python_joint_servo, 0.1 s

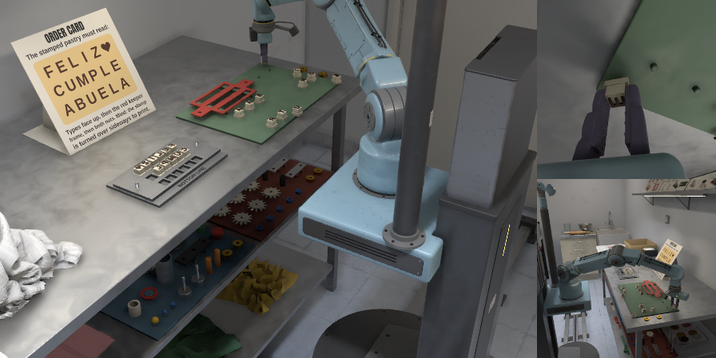R joints 44 63 31 55 -53 82 -82, 639 -356 890, -1 0 -100, -66 75 1, 17. Torso joints 502. Base. Camera -457 1304 1739, 46 -70 -55, -84 -54 -1
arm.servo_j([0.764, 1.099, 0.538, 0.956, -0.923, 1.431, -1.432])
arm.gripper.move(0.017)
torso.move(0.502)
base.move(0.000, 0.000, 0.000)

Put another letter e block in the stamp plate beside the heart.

arm.servo_j([0.773, 1.072, 0.572, 0.958, -0.956, 1.476, -1.419])
arm.gripper.move(0.010)
